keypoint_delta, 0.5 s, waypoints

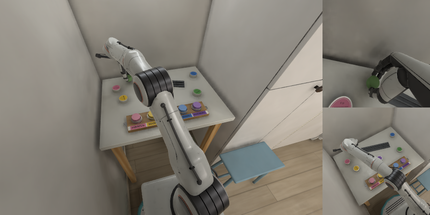R -231 570 804, 0 100 0, 18 0 98, 39, tips 21 36 176, 34 96 179, 9 96 177, -14 57 86, -30 57 77. Camera 621, 0 75 67, 100 0 0

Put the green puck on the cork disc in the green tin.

R574475414505499513494499485t501508499i499494499m500498499r500501495l500502496
